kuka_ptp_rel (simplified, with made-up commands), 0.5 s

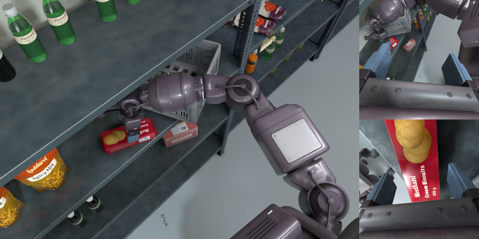R joints 117 43 -89 68 -72 72 -19, 797 -40 475, 8 20 -98, 92 -38 0, 94. L joints 34 98 59 139 -43 54 -4, 332 182 813, 38 -86 -34, -90 -26 -36, 94. Torso joints 154. Camera 266 185 1415, 39 -35 -86, -69 -72 -2

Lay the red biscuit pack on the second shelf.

R: PTP_REL {A1 -1.52, A2 -3.92, A3 -0.51, A4 -3.77, A5 -0.94, A6 -1.20, A7 -0.33}
L: PTP_REL {A1 0.06, A2 0.07, A3 0.08, A4 0.01, A5 0.04, A6 -0.01, A7 0.09}
